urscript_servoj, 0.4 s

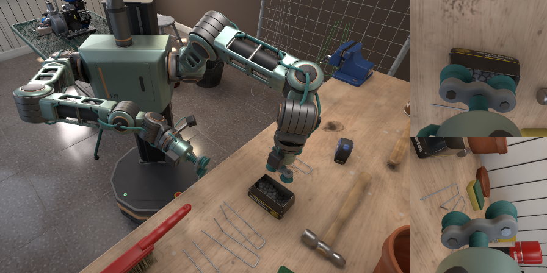R joints 102 -9 85 80 17 32 24, 569 315 111, 60 78 -20, 12 16 98, 40. L joints 134 9 -52 68 -64 -58 -35, 561 510 88, -1 1 -100, 76 65 0, 40. Torso joints 505. Camera 977 326 614, -72 -2 -69, -2 100 0
servoj([1.7826, -0.1603, 1.4754, 1.4030, 0.3046, 0.5613, 0.4106]) # right
rq_move(0) # right
servoj([2.3452, 0.1654, -0.9001, 1.1825, -1.1110, -1.0061, -0.6113]) # left
rq_move(0) # left
set_torso([0.505])

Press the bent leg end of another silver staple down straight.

servoj([2.2531, 0.2146, -0.5913, 0.9195, -1.0061, -1.1789, -0.4184]) # left
